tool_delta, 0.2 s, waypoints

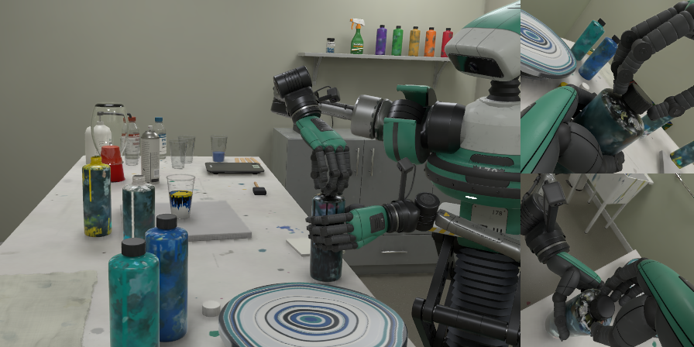R 142 240 1057, 0 100 1, 60 1 -80, 37, tips 15 21 124, 21 73 126, 4 73 125, -12 73 122, -27 75 110. L 124 313 1067, -90 17 41, 42 -1 91, 38, tips 15 -19 123, 21 -72 124, 4 -72 124, -12 -76 121, -28 -82 109. Camera 433, 1 20 98, 100 -3 0

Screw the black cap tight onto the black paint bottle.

R499500501500500474477t500512500i500489499m500488500r500488500l500490500 L500500500500500500485t499465490i499519496m500508498r500508499l500505501
